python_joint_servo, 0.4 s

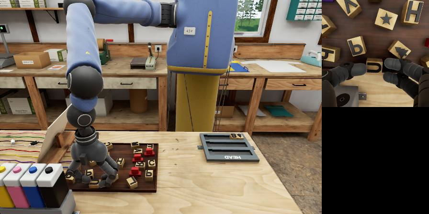R joints 96 24 -124 68 -62 17 34, 944 -248 26, -1 0 -100, -21 98 0, 32, tips 0 -28 159, 15 26 160, -15 27 160. Torso joints 722. Base. Camera 1360 93 554, -87 -23 -44, -25 97 0
arm.servo_j([1.682, 0.420, -2.168, 1.192, -1.091, 0.288, 0.596])
arm.gripper.move(0.032)
arm.move_thumb(0.000, -0.028, 0.159)
arm.move_index(0.015, 0.026, 0.160)
arm.move_middle(-0.015, 0.027, 0.160)
torso.move(0.722)
base.move(0.000, 0.000, 0.000)

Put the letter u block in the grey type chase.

arm.gripper.move(0.011)
arm.move_thumb(0.000, -0.023, 0.158)
arm.move_index(0.015, 0.022, 0.160)
arm.move_middle(-0.015, 0.022, 0.159)
